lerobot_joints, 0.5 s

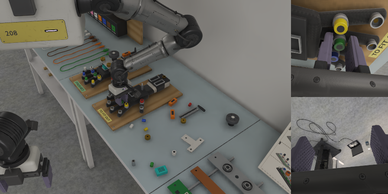R joints 69 13 -76 89 69 -98 72, 518 13 336, 0 0 -100, 0 100 0, 94. L joints -25 59 -78 124 -16 -64 -56, -58 260 54, 0 0 -100, 55 -83 0, 24. Torso joints 543. Base. Camera 936 260 958, -74 8 -67, 12 99 -1
{"right_j1.pos": 68.9, "right_j2.pos": 12.5, "right_j3.pos": -75.9, "right_j4.pos": 88.6, "right_j5.pos": 69.0, "right_j6.pos": -98.2, "right_j7.pos": 72.0, "right_grip.pos": 100, "left_j1.pos": -24.9, "left_j2.pos": 58.8, "left_j3.pos": -77.5, "left_j4.pos": 123.9, "left_j5.pos": -15.7, "left_j6.pos": -63.6, "left_j7.pos": -56.1, "left_grip.pos": 25, "t1.pos": 542.7, "forward.pos": 0.0, "left.pos": 0.0, "turn_left.pos": 0.0}

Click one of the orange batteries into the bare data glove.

{"right_j1.pos": 68.9, "right_j2.pos": 12.4, "right_j3.pos": -75.9, "right_j4.pos": 88.5, "right_j5.pos": 68.9, "right_j6.pos": -98.1, "right_j7.pos": 72.0, "right_grip.pos": 100, "left_j1.pos": -25.3, "left_j2.pos": 64.6, "left_j3.pos": -78.0, "left_j4.pos": 130.0, "left_j5.pos": -16.0, "left_j6.pos": -64.4, "left_j7.pos": -57.9, "left_grip.pos": 25, "t1.pos": 542.7, "forward.pos": 0.1, "left.pos": 0.0, "turn_left.pos": 0.0}
